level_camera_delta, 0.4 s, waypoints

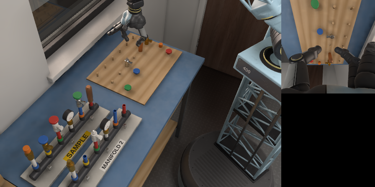R -18 950 1188, -5 100 3, -87 -6 48, 42, tips 0 -34 176, 30 121 160, 0 31 178, -30 124 157. Base. Camera 1154, 2 75 66, 100 -2 0

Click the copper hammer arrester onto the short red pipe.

R529515594500500500500t500500500i500504496m500500500r500500501 B500500500
